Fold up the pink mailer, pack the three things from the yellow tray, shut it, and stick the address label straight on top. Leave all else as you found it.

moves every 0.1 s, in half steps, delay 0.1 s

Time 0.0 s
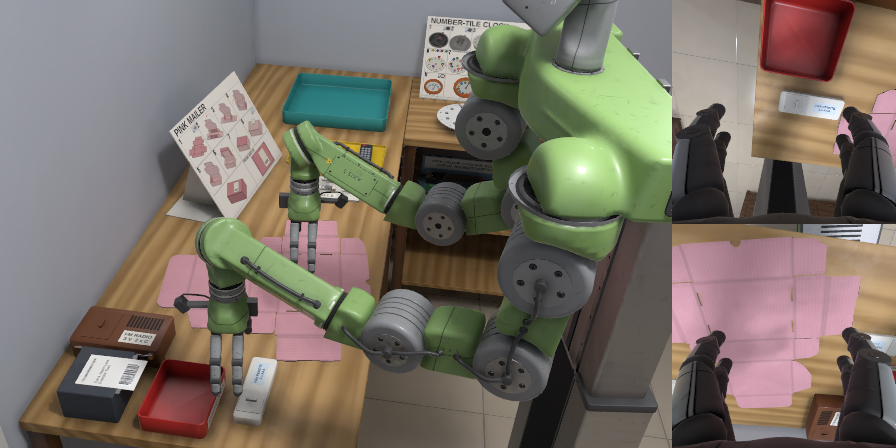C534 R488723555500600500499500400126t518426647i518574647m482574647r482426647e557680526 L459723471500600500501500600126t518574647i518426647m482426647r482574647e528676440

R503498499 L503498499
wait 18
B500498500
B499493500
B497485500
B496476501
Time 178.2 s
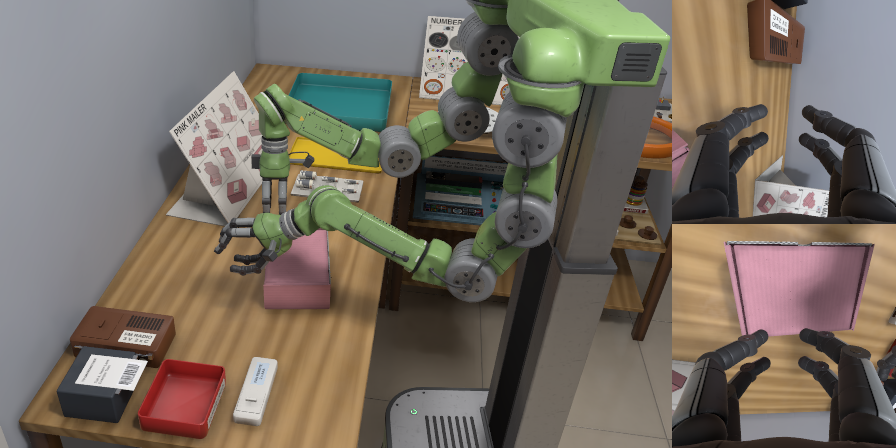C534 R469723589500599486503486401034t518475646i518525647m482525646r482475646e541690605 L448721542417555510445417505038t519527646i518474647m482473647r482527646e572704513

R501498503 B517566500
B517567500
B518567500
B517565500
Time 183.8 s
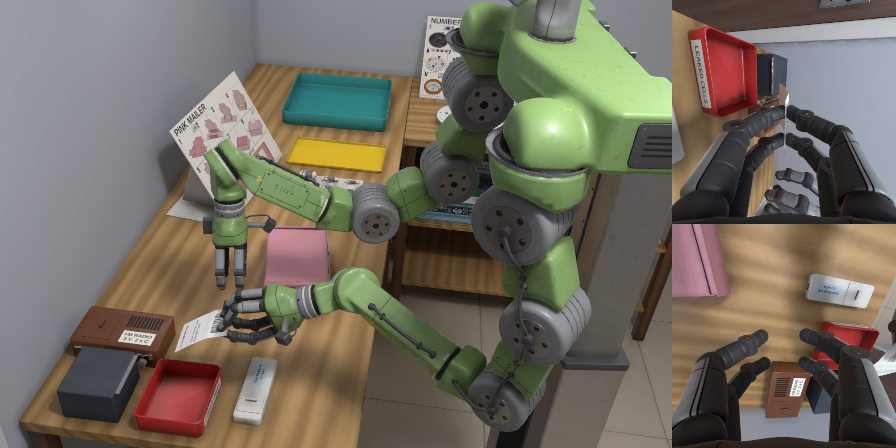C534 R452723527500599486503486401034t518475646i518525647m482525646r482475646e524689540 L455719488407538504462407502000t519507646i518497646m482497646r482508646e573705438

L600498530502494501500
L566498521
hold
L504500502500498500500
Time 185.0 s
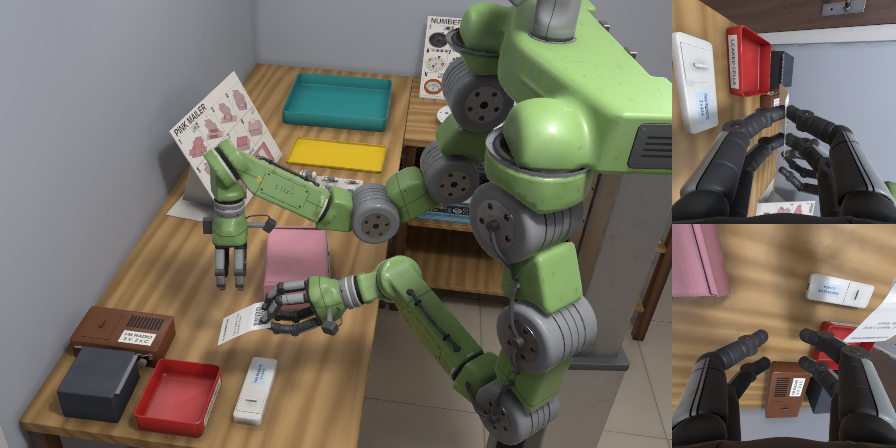C534 R452723527500599486503486401034t518475646i518525647m482525646r482475646e524689540 L474718494407537500463407500000t519507646i518497646m482497646r482507646e575704430

hold
B500498500
B498492501
B496482501
B494472502
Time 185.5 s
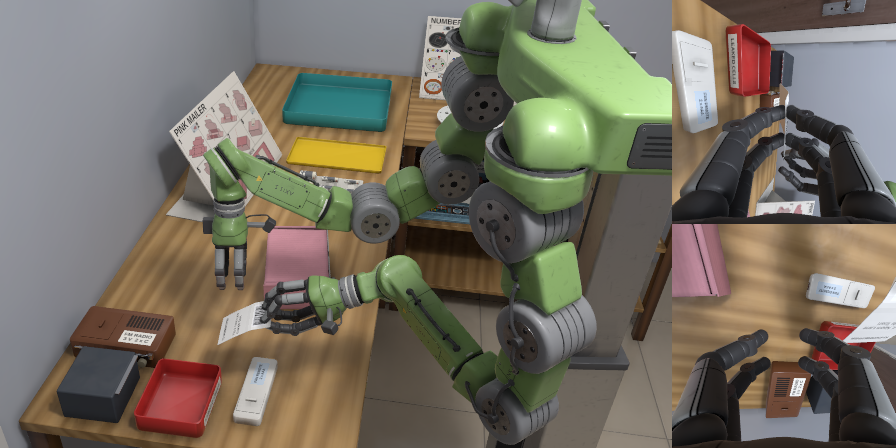C534 R452723528500599487503487401034t518475646i518525647m482525646r482475646e524689541 L474718494407537500463407500000t519507646i518497646m482497646r482507646e575704432

B493463502
B492455503
B490447503
B489442504
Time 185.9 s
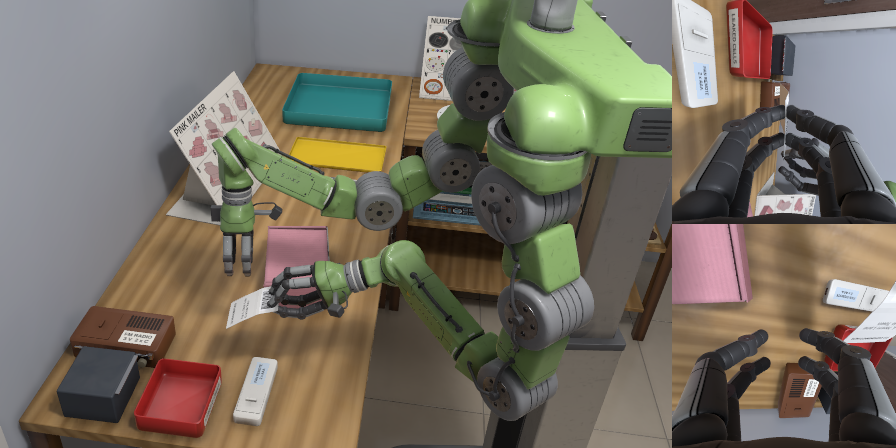C534 R455723541500599487504487401034t518475646i518525647m482525646r482475646e527690554 L477718508407537500463407500000t519507646i518497646m482497646r482507646e578704446

B488438504
B487435504
B487433504
B487433504
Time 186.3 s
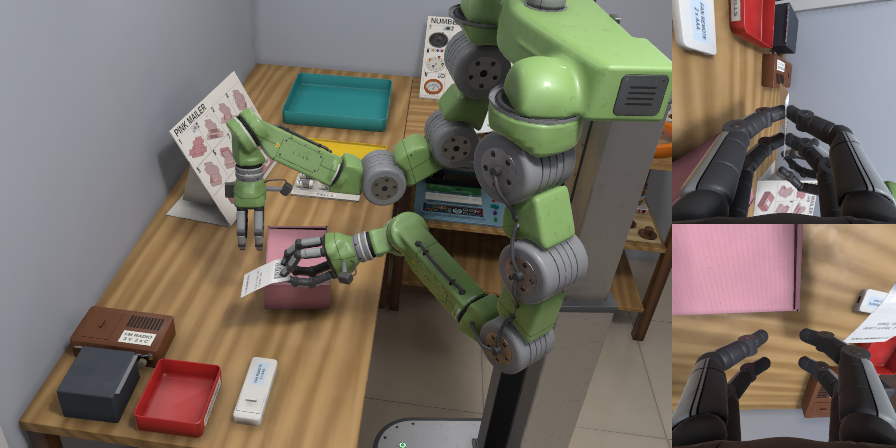C534 R459723564500599486505486401034t518475646i518525647m482525646r482475646e531689579 L481718532407537499463407499000t519507646i518497646m482497646r482507646e584704470

B487435504
B488438504
B489442504
B490448504
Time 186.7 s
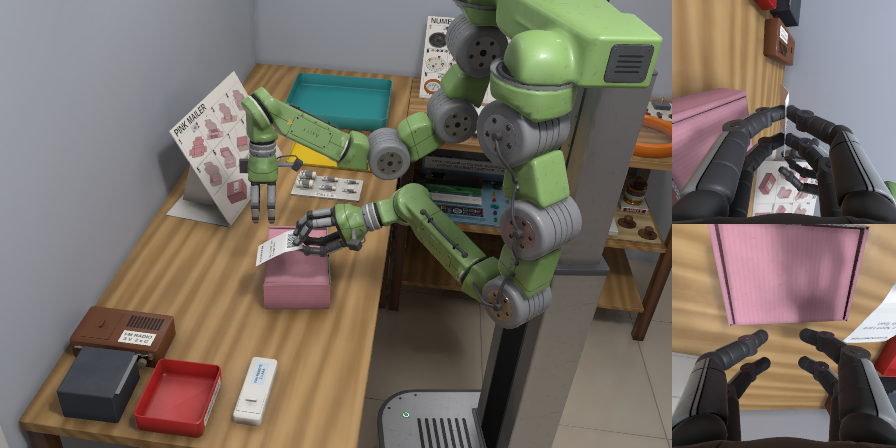C534 R464723591500599486506486401034t518475646i518525647m482525646r482475646e535689605 L486718558407537497463407499000t519507646i518497646m482497646r482507646e589704497

B491455503
B493463502
B494472502
B496482501
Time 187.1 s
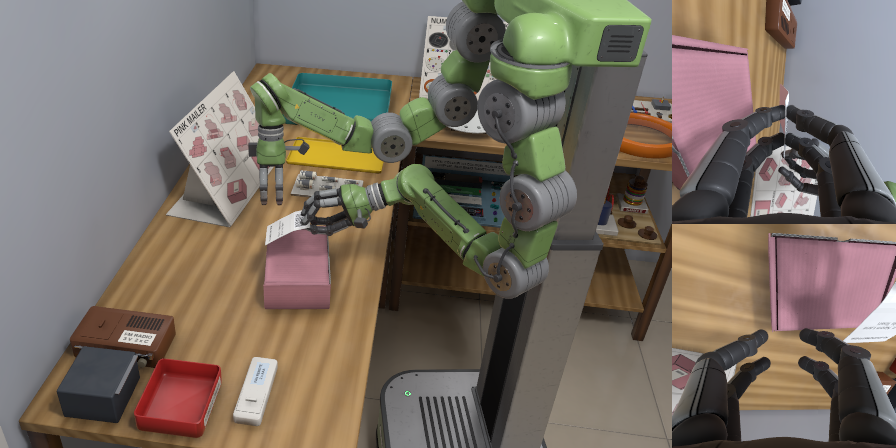C534 R467723609500599486507486401034t518475646i518525647m482525646r482475646e538689623 L489718576407537496463407499000t519507646i518497646m482497646r482507646e593704516

B498492501
hold
hold
hold
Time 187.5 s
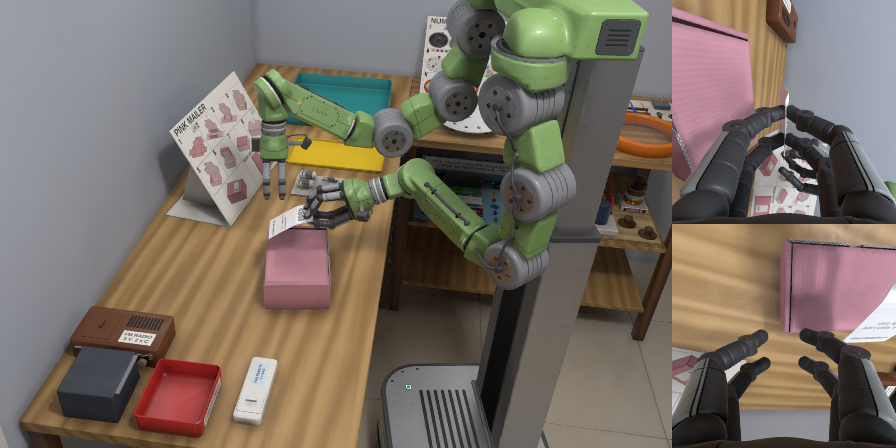C534 R468723613500599486507486401034t518475646i518525647m482525646r482475646e538689628 L490718581407537496463407499000t519507646i518497646m482497646r482507646e594704521

hold
hold
Rt500504500i500495500m500496500r500504500 L502526505499500497500
R505500496498498499500t500510500i500490500m500491500r500510500 L503554504499500493500
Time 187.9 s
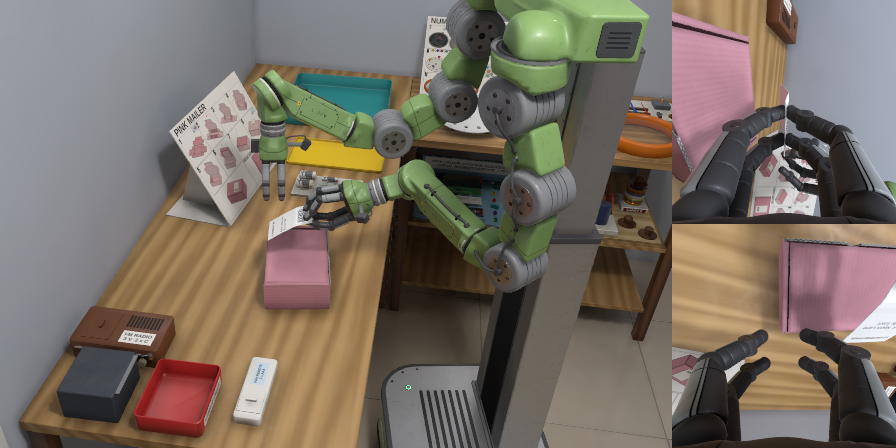C534 R467723612500599486507486401034t518475646i518525647m482525646r482475646e538689628 L490718580407537496463407498000t519507646i518497646m482497646r482507646e594704521

R514510465490490497500t500502500i500496499m500497500r500504500 L504566502500500491500
R524522433480480496500t500510497i500485495m500485496r500515495e511508492 L506562501500502491500
R530528417473476495500t500503500i500496500m500497500r500503500e514512491 L511554501500502491500
R531530415472476494500m500497501r500503501e514512491 L515546501501500489500
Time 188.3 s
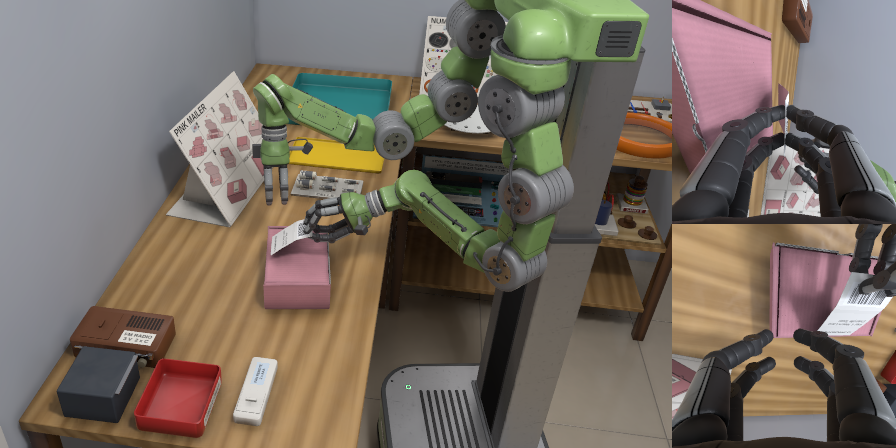C534 R470725606503598480514480403019t518482646i518517645m482518646r482483646e539691627 L491730581409542496458409499000t519507646i518497646m482497646r482507646e594705522

R531536419475478496500t500500501i500500501m500499501r500500501e510518489 L515536501501500480500
R529540425480482496500t500511496i500484494m500484494r500516494e511518488 L513526500502500471500
R523546435488490498500t500502499i500497499m500498499r500502499e510522485 L512522499503500465500e497500510
R516550448494496499500t500507498i500490497m500491497r500509497 L511520501503500465500e489494521
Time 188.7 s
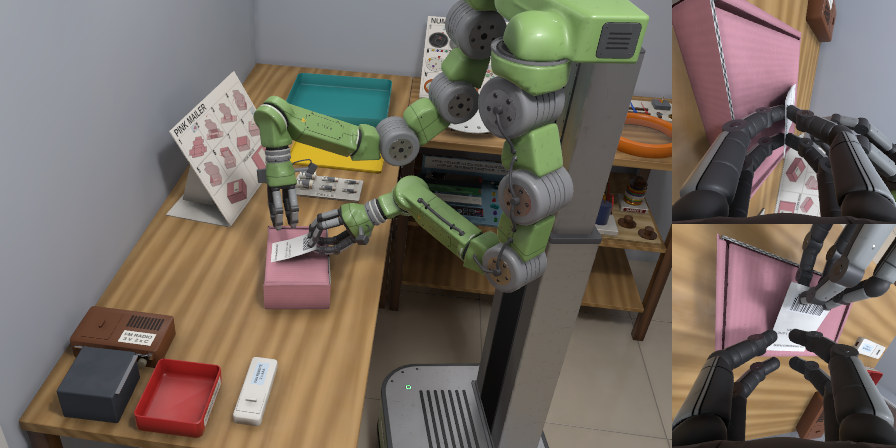C534 R475732591510593466526464410012t518486646i518513646m482513646r482487646e542694625 L493738581414551497449414499000t519507646i518497646m482497646r482507646e594706522

R512546465t500495502i500508503m500507503r500493503 L508512502500500478500e492494516
R506538480t500496502 L504504502500500491500e495498509
R505534491t500495502i500508503
R503528495 L503498499
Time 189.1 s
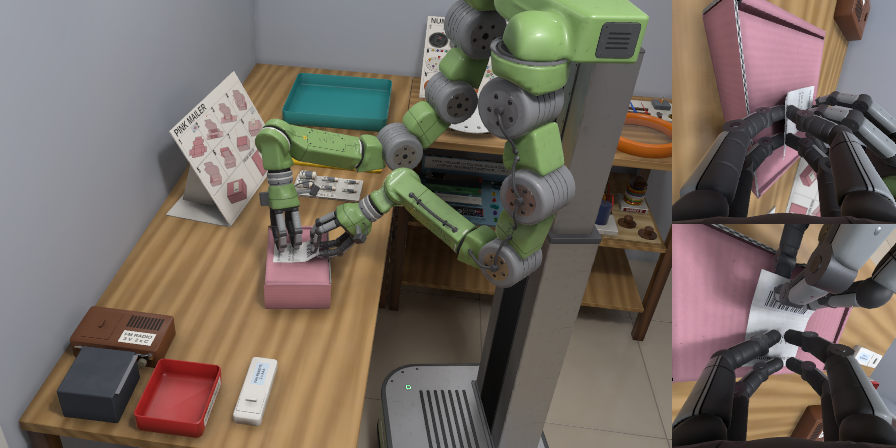C534 R478741581513592463529461413003t518489645i518508645m482509645r482491645e544696623 L495742581425566497434425498000t519507646i518497646m482497646r482507646e592705525

R505522496r500497501
R506520497t500493503r500495502
Rt499491505r500493504
Rt499489505r500492504
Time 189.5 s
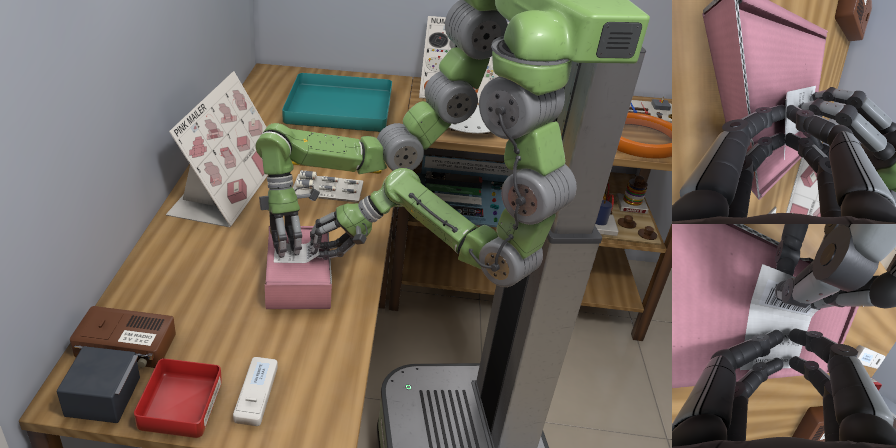C534 R477744580512592462529461413005t519493643i518514647m482514646r482491644e544697623 L495743581426567497433426498000t519507646i518497646m482497646r482507646e592705525

Rt499488506r500491504 Lt500488494i500517491m500517491r500483491
Rt499487506r500490504 L500494500t500496498i500506497m500506497r500494497
Rt499485506r500489505 L500492500t500501500i500499500m500499500r500501500
Rt499484506r500488505 L498492499t500501500m500499500r500501500
Rt499484507r500488505 L498492499t500502500i500498500m500499500r500501500
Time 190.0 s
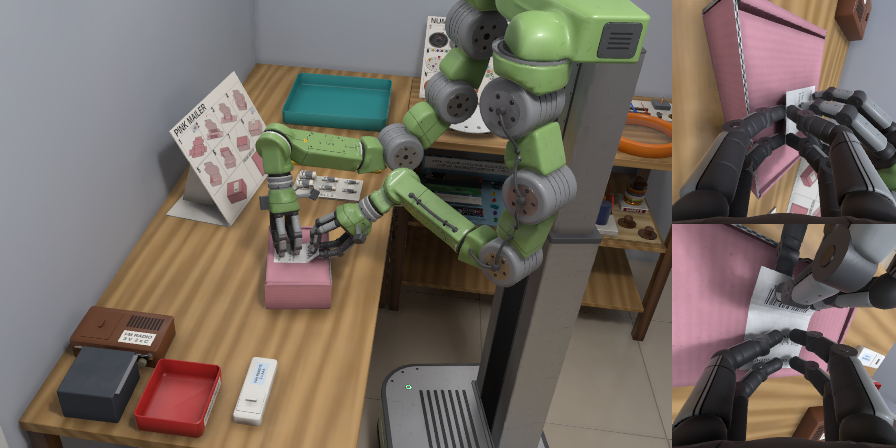C534 R477744580512592462529461413006t519492644i518514647m482514646r482490645e543697622 L495742581426567497433426498000t519508646i518496646m482496646r482508646e592705525

Rt499483507r500487505 L500494500t500503500i500498500m500498500r500502500
Rt499482506 L504496500t500504500i500497499m500496499r500504499
Rt499482506r500487504 L509498500t500501500i500497499r500503500
Rt499481506r500486504 L512498499i500499498m500497499r500501500
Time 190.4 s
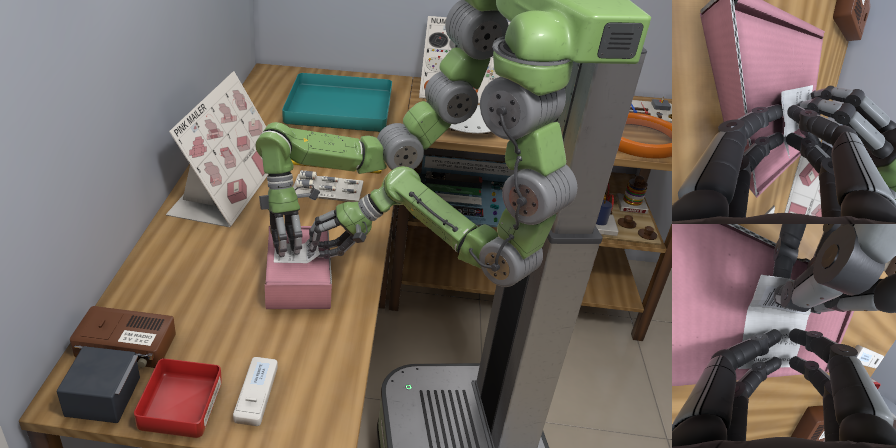C534 R477743580512592462529461413008t519490645i518514647m482514646r482489646e543697622 L495741581426567497433425498005t519512646i518491648m482492647r482511646e592705525

Rt499480506 L514496499i500501497
Rr500485504 L518496500
Rt498479506 L522496500i500503496m500501500
Rt498478506r500484504 L527494501i500504496m500502500
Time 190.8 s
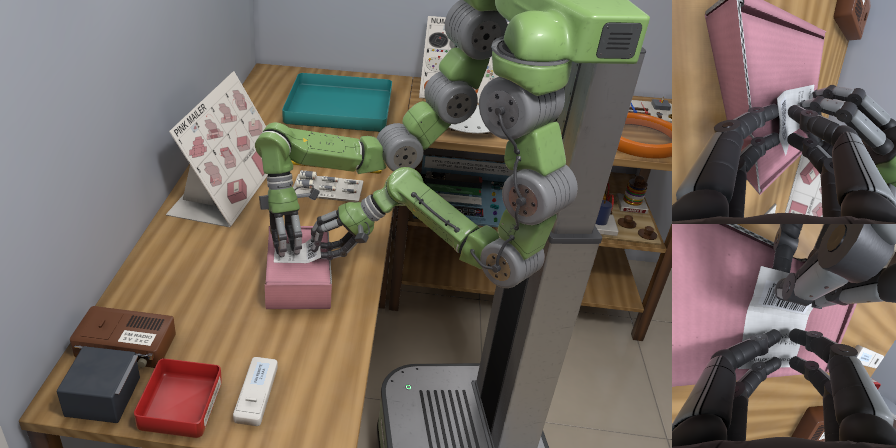C534 R477743580512592462529460413008t519490645i518514647m482514646r482489646e543697622 L496741581425566498434425498008t519511646i518488648m482489646r482512646e593705524

L525494500t500501500i500499499m500499500
Rr500485504 L516500499t500502500i500496501m500497500r500501500
L506502501t500502501i500495502m500496501r500501501
Rr500486504 Lr500502501
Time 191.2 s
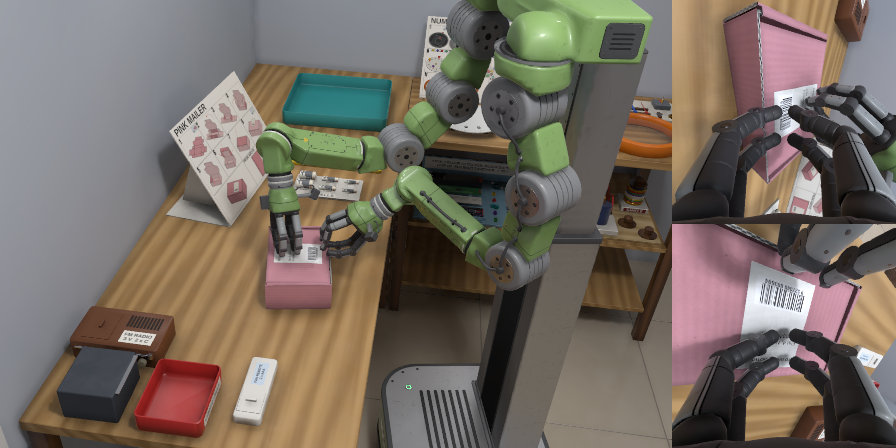C534 R478743579512592462529461413010t518488646i518514647m482514646r482486646e543696622 L501740581425566497434425498006t519512646i518490645m482489646r482512646e594704522

L497502501
hold
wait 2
L496502500
L492502498
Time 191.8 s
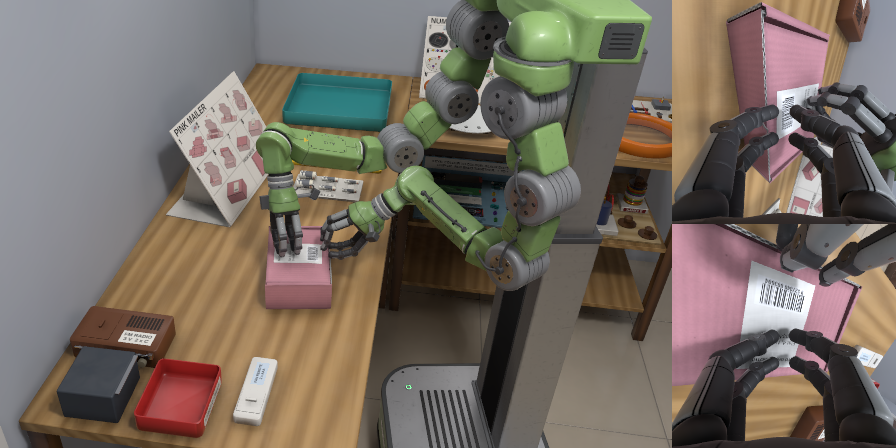C534 R478743579512592462529460413010t518488646i518514647m482514646r482486646e543696622 L502741581425567497434425498011t519513647i518486646m482486647r482514647e594704521

hold
L496502500
hold
Rt499480505
R504524505503502499500t499477505i500503500m500503500r500483504 L503500499t500503500i500498500m500498500r500502500
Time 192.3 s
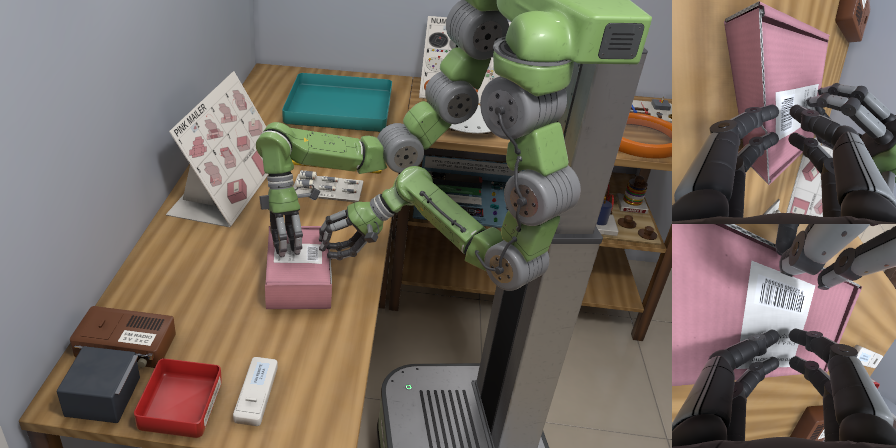C534 R478743579512592462529460413010t518488646i518514647m482514646r482486646e543696622 L501741581425567497434425498011t519513647i518486646m482486647r482514647e594704522

R504506505508506502500t499470504i500509500m500509500r500476503 L528492490t500508500i500492500m500492500r500508500
R503488506514510503500t499466503i500511500m500511501r500472503 L558482481t500513500i500487500m500487500r500513500
R501488507522516505500t500468501m500508500r500473501 L573472473499500502500t500516500i500483500m500483500r500517500
R503498504528520506500r500482500 L573470469500500504500t500517500i500482500m500482500r500518500
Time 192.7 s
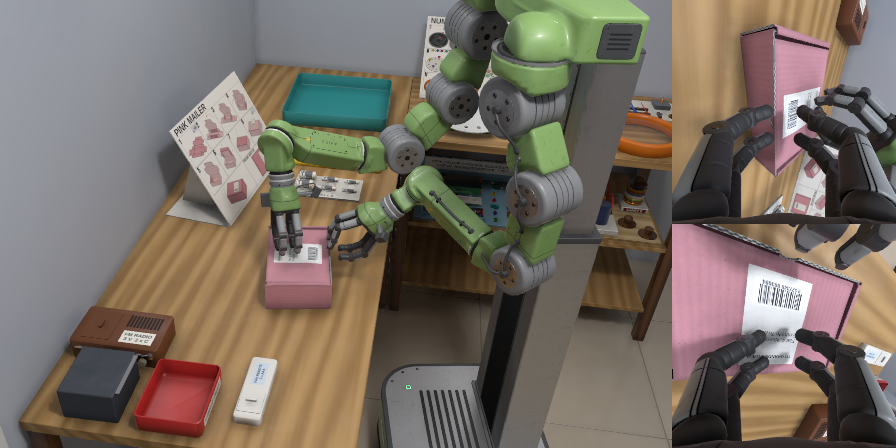C534 R478741580509594468525467409040t518466648i518522647m482522647r482469649e544697621 L509739578425567497433425498030t519524647i518477647m482477647r482523647e596703517

R504504502531522505500t501494498i500498499m500498499r500498498 L573468464500500504500
R503502499531522505500t501520497i500484495m500485495r500525494 L569470464500500504500
R501500498531522505500t500534493i500472488m500473489r500542487 L544480476
R499502497528520506500t500535491i500469485m500469485r500543483
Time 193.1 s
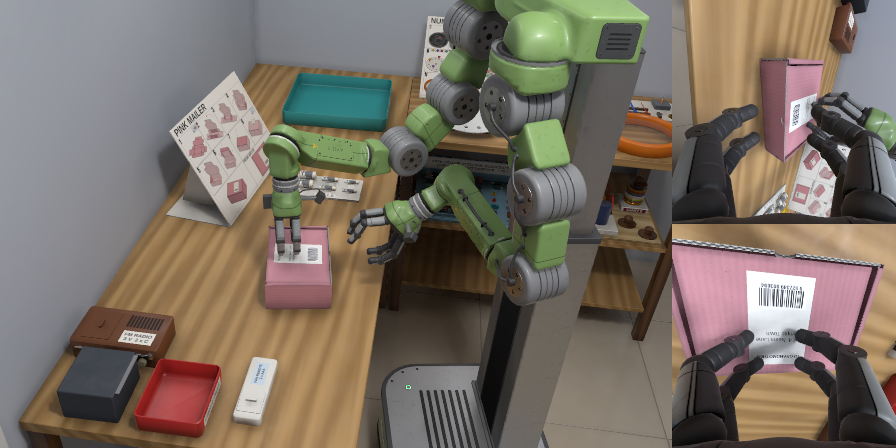C534 R477741580502599489511488401034t518466646i518516644m482516644r482474645e545696618 L523733571424564498436423498059t519538647i518463646m482463647r482537647e597698502

R501514498519512503500t500496502i500514505m500514505r500493504
R502526501508504502500t500490505i500525510m500521508r500482507
R503522504t500492505i500523509m500518507r500485506
R504506502t500499501i500511502m500510502r500492502
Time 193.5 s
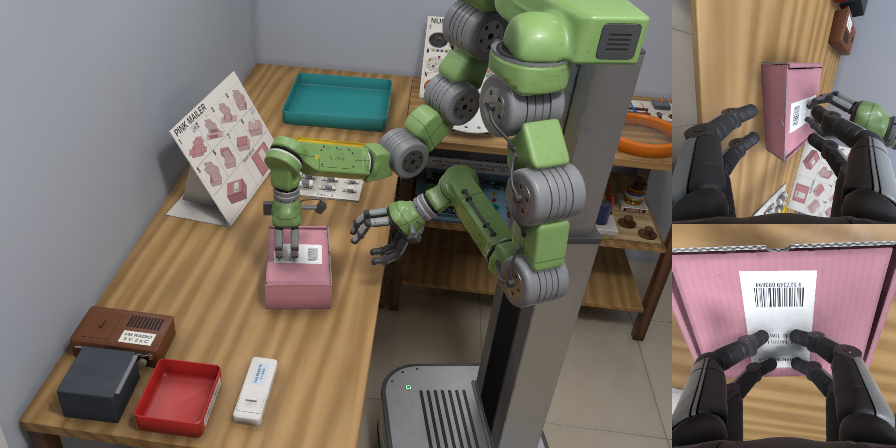C534 R477744580500600500504500400027t518475646i518518646m482517645r482482645e545695614 L523732571423564497436423498060t519538647i518462646m482462647r482538647e597697500

R510490503i500506501m500509502r500492502
R520476501i500505501m500509502r500492502
R548474503i500502500m500505501r500496501
R574488505m500501500r500500499
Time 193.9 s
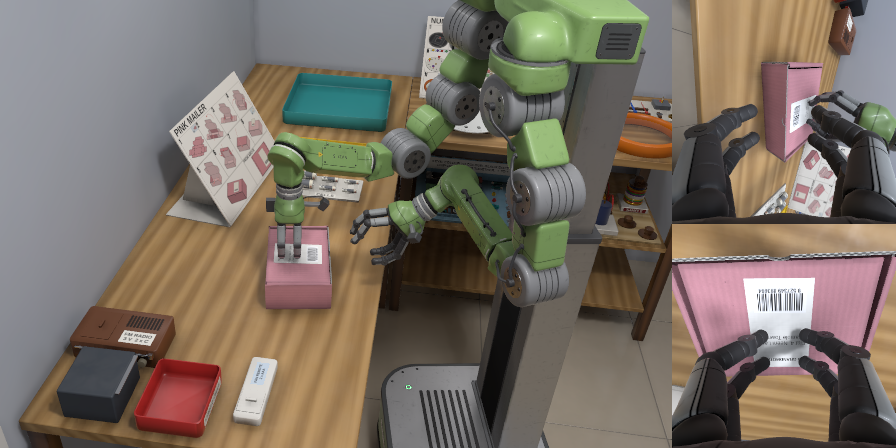C534 R479741580500600500504500400034t518475646i518525647m482526647r482474647e546695614 L523732571424564497436424498060t519538647i518462646m482462647r482538647e597697500

R570506505498500504500i500499500m500498500r500502500
R544520503499500506500
R518528500500500504500r500501500
R504528502501500503500
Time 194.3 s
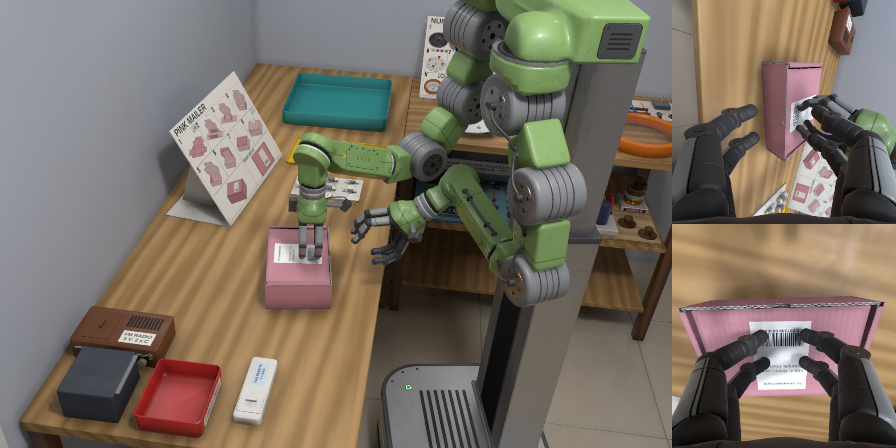C534 R491743581496600499504500400034t518475646i518525647m482525647r482475647e557700618 L523732571423564497436423498060t519538647i518462646m482462647r482538647e597697500

R500516500
Ri500501500
R501512503
Rm500501500
hold
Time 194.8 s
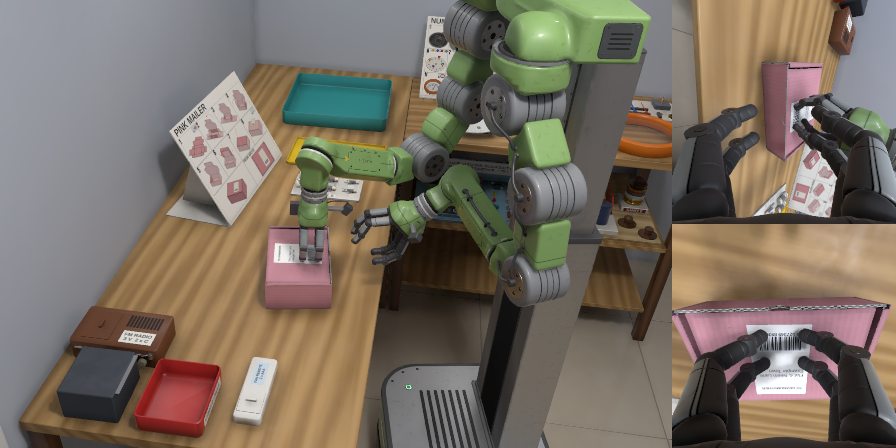C534 R491744581495600500504500400033t518475646i518524646m482525646r482475646e558701618 L523732571423564497436423498060t519538647i518462646m482462647r482538647e597697500

Ri500502501m500501500
Rt500500501
Rm500501500
hold
Rt500500501 L502498501
Rr500499501
Ri500502502
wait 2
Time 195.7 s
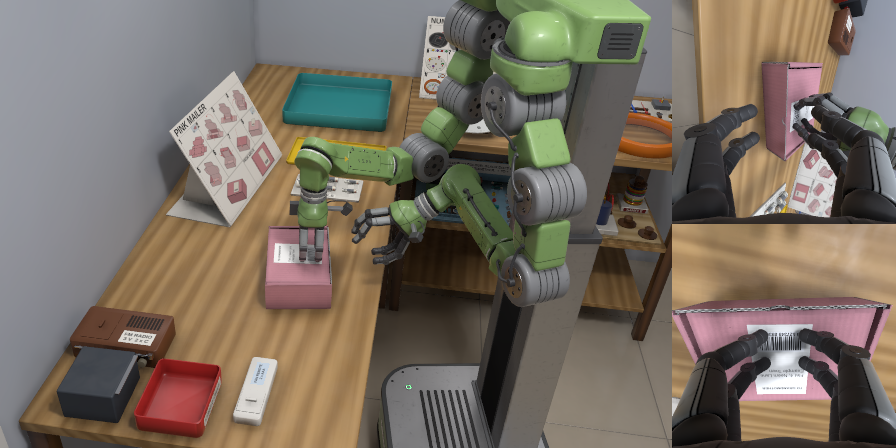C534 R491744581496600500504500400033t519475647i518524646m482525646r482475647e557700618 L524732571423564497436423498060t519538647i518462646m482462647r482538647e597697500

R503468506499500497500t500494500i500509501m500505500r500493500
R505426516498500495500t500487500i500517501m500511500r500486500
R503414547t500487499i500514499m500512500
R504438582496500500500t500493499i500507499e521464534 Le500502500
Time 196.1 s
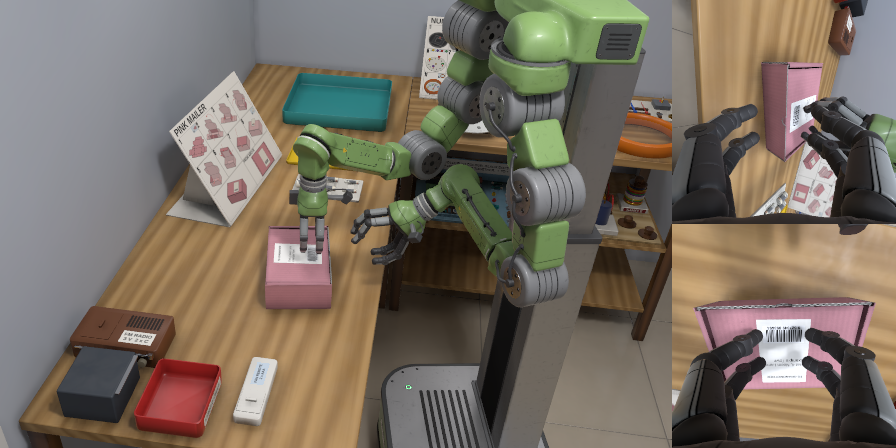C534 R491738582498600499504500400046t519469647i518532648m482530646r482469647e556698618 L523732571424564497436423498060t519538647i518462646m482462647r482538647e597697500

R508462608495500502500t500498500i500501499r500497500e538468547 Le500504500
R508474617493500505500e545476547 Le499504502
R507484619494500506500
R505484618494500506500
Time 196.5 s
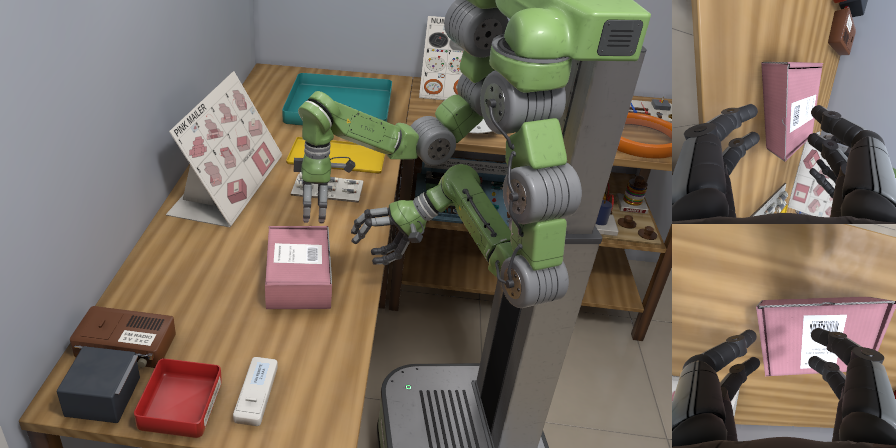C534 R492728601496600495504495400060t519462647i518538647m482538646r482462647e563693626 L524732571423564497436423498060t519538647i518462646m482462647r482538647e596698500

R505486616495500504500
R505486607495500504500
R504490570498500504500
R503496529
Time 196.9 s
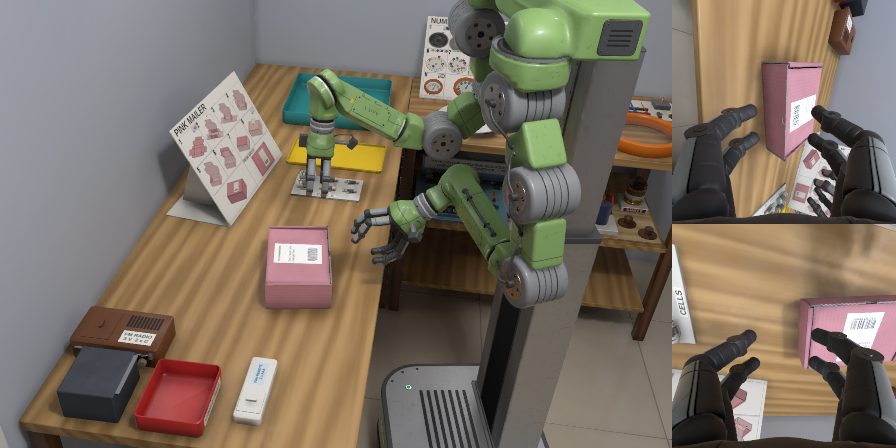C534 R493725626492599490504490401060t519462647i518538647m482538646r482462647e569692632 L523732571423564497436423498060t519538647i518462646m482462647r482538647e597698500

hold
hold
hold
hold
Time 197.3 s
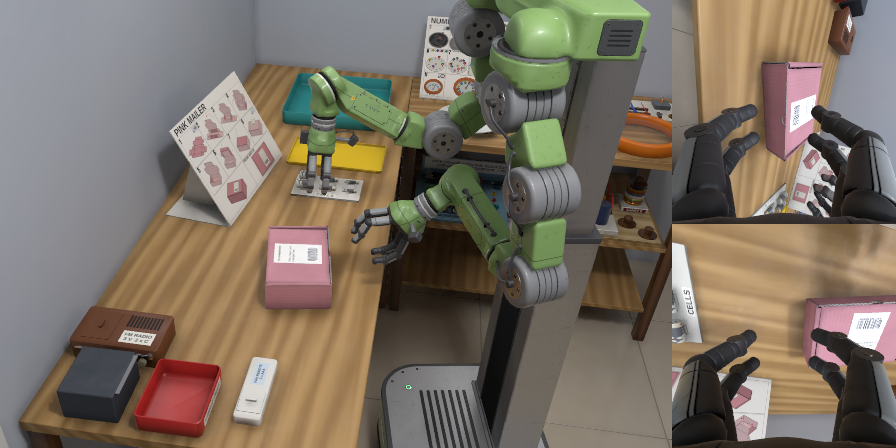C534 R493725627492599490505491401060t519462647i518538647m482538646r482462647e570692632 L523732571423564497436423498060t519538647i518462646m482462647r482538647e597698500

hold
R500500500
hold
hold
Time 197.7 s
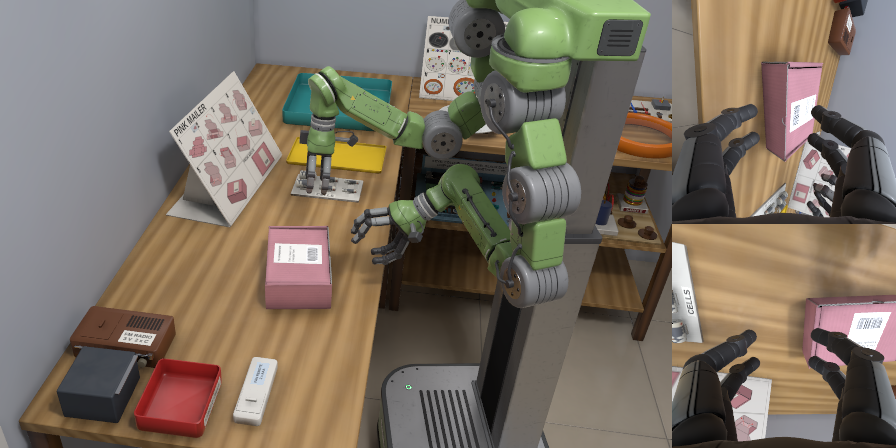C534 R493725627492599490505491401060t519462647i518538647m482538646r482462647e570692632 L523732571423564497436423498060t519538647i518462646m482462647r482538647e596698500

hold
hold
R502498501
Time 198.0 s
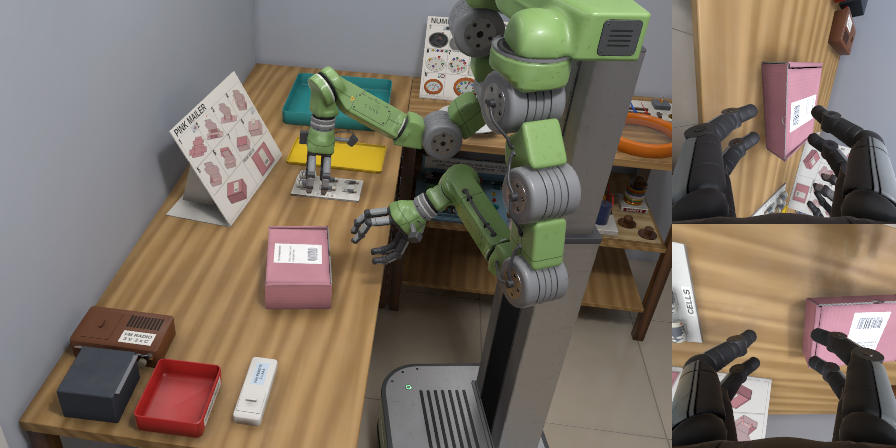C534 R493725627492599490505491401060t519462647i518538647m482538646r482462647e570692632 L523732571423564497436423498060t519538647i518462646m482462647r482538647e596698500

done
